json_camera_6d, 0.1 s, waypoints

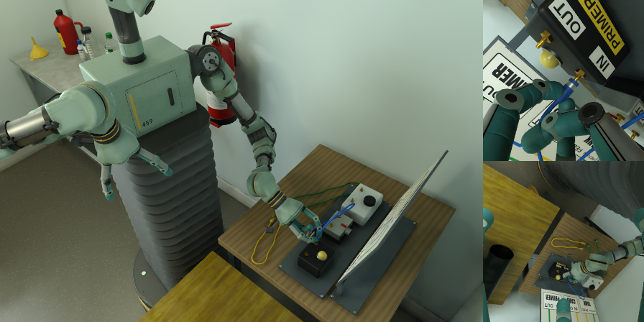R -254 20 885, 12 52 85, 60 -72 35, 142, tips 0 -82 147, 71 41 147, -71 41 147. L 232 240 1176, 71 70 -7, -20 30 93, 18, tips 0 -29 102, 9 -3 145, -12 -3 146. Base. Camera 1890, -4 -72 -69
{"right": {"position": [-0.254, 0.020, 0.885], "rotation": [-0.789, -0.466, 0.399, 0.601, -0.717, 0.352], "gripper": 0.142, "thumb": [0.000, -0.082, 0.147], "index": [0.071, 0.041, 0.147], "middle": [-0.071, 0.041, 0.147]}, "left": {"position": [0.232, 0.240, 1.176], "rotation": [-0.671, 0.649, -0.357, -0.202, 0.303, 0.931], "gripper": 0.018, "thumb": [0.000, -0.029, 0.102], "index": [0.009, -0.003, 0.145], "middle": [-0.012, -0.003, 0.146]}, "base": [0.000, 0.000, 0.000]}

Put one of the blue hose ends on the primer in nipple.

{"right": {"position": [-0.253, 0.020, 0.885], "rotation": [-0.786, -0.471, 0.400, 0.608, -0.708, 0.360], "gripper": 0.142, "thumb": [0.000, -0.082, 0.147], "index": [0.071, 0.041, 0.147], "middle": [-0.071, 0.041, 0.147]}, "left": {"position": [0.232, 0.242, 1.179], "rotation": [-0.674, 0.644, -0.362, -0.209, 0.305, 0.929], "gripper": 0.003, "thumb": [0.000, -0.029, 0.102], "index": [-0.005, 0.000, 0.137], "middle": [0.005, 0.000, 0.137]}, "base": [0.000, 0.001, -0.001]}
